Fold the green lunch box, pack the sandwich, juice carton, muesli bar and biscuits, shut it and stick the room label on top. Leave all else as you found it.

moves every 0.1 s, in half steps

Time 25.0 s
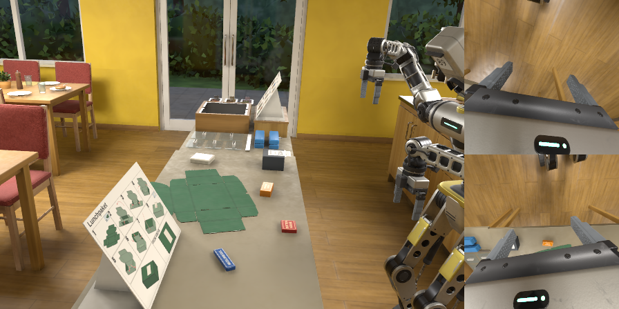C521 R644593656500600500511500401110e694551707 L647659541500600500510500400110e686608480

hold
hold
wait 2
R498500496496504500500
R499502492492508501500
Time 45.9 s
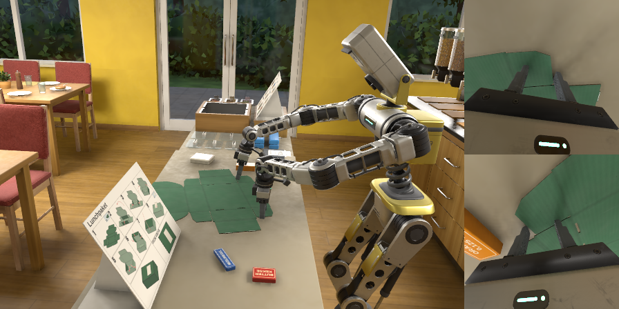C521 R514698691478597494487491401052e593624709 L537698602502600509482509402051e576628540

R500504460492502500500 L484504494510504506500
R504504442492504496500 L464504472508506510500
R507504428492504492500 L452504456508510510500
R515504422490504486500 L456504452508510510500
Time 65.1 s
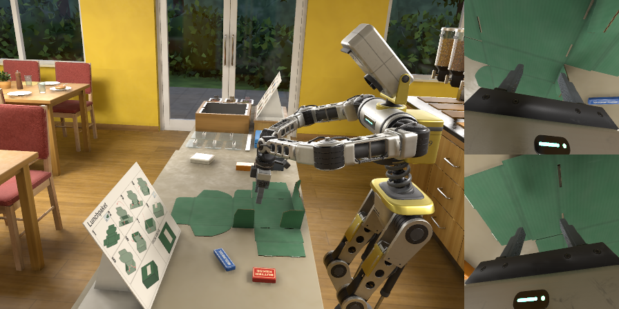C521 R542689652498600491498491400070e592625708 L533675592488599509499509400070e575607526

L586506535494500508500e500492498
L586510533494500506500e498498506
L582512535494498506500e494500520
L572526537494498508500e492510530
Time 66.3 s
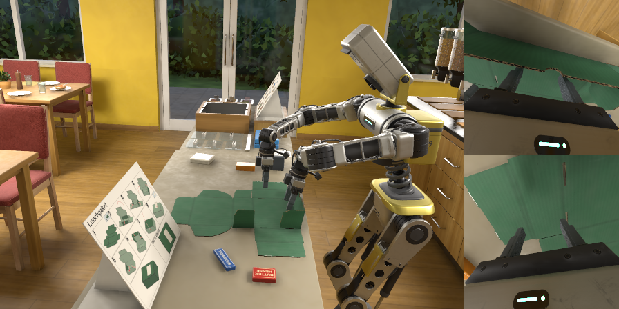C521 R542689653498600491499491400070e593625709 L561690607476597500499500400070e573614539

B510500500
B525500500
B539500500
B546500500
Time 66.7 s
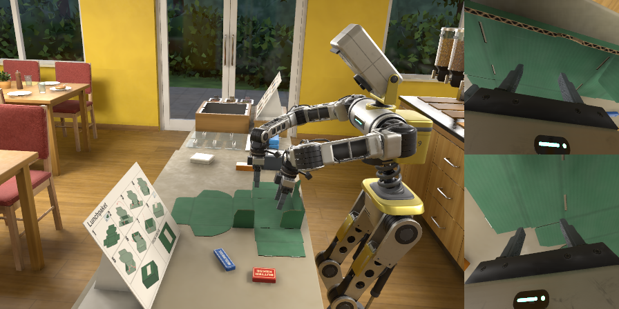C521 R530689653498600491499491400070e583625709 L549690607476597500499500400070e563614539

B545500500
L500500500 B536500500
B519500500
hold
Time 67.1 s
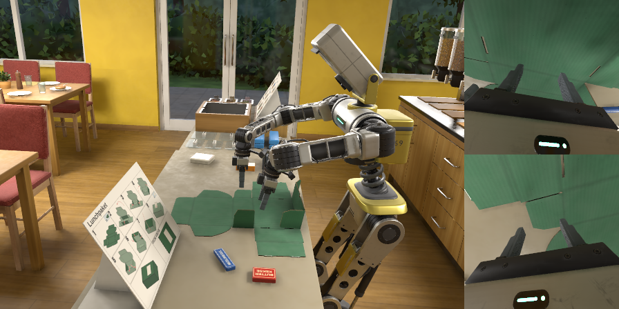C521 R516689652498600491499491400070e568625709 L535691607476597500499500400070e547614539

hold
hold
hold
hold
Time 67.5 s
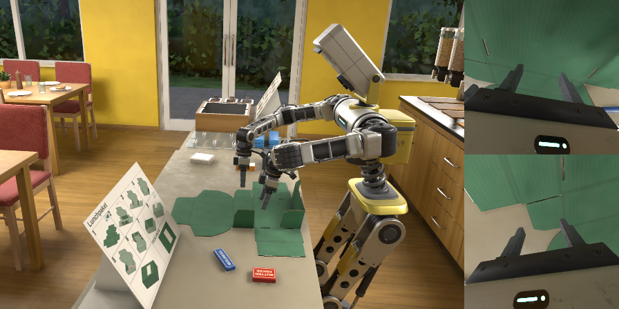C521 R518689652498600491499491400070e568625709 L537690607476597500499500400070e548614539

hold
R502520506500502500475 L500526506500502500500
R502540508 L502550512
R502538506 L502550508
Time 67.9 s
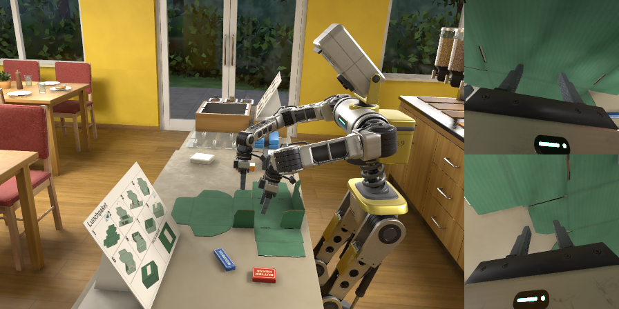C521 R518694654498600491498491400045e569626709 L537697609476597500498500400070e548617541

R500524496 L500534502
R500512484 L500518500
R498506478
R498502486
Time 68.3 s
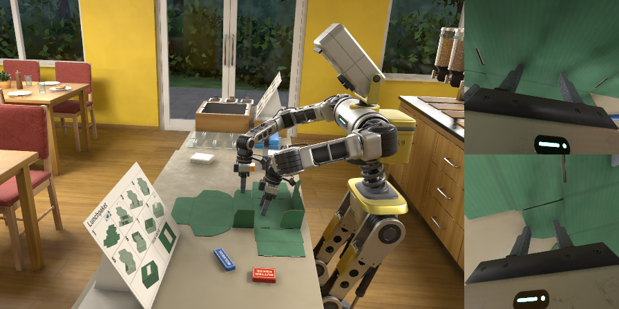C521 R518696650498600491498491400045e568628707 L537698609476597500498500400070e549619541

hold
R498490498
R498480498
R498472496
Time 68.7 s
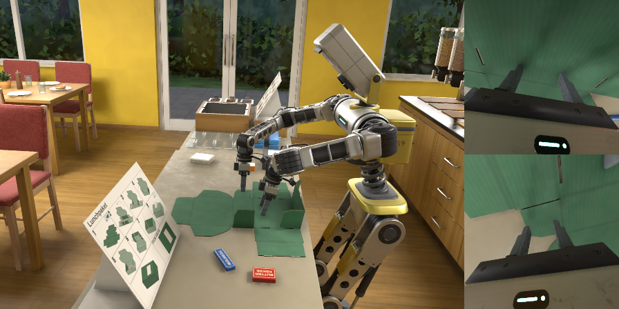C521 R518693650498600491498491400045e568628707 L537698609476597500498500400070e549619541

R498468494
R498464488
R498464482
R498464474
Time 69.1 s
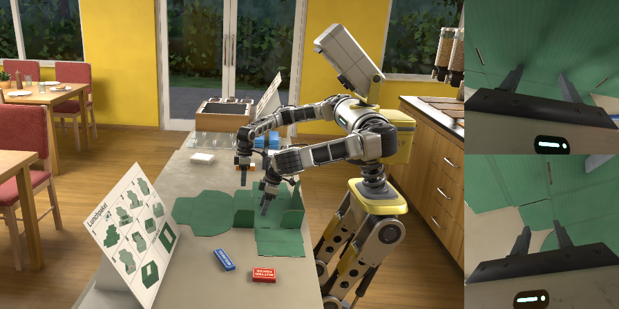C521 R518685646498600491498491400045e566625706 L537698609476597500498500400070e549619541

R498466468
R498470462
R498476464498500500500
R498482510492500500500e510484520
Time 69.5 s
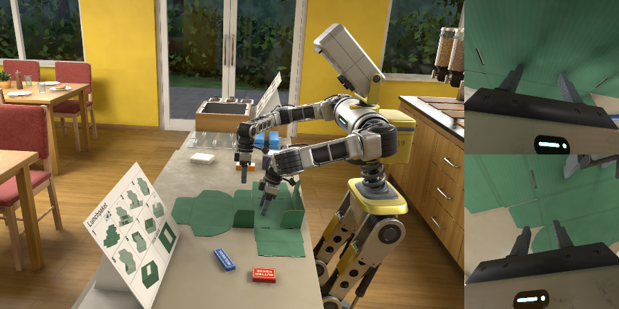C521 R518680639498600491498491400045e563624702 L537698609476597500498500400070e549619541

R499492560486500500500e540486554
R501526574480500500500
R499558560478500500500
R498574530486500500500
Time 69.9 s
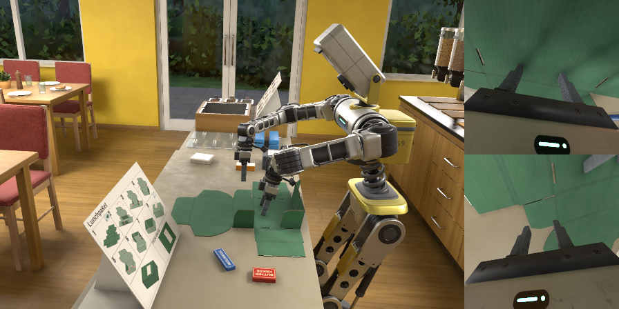C521 R518686653497597476498476403045e572624713 L537698609476597500498500400070e549619541

R496570500
R496532478
R498488470
R498462466500498494500
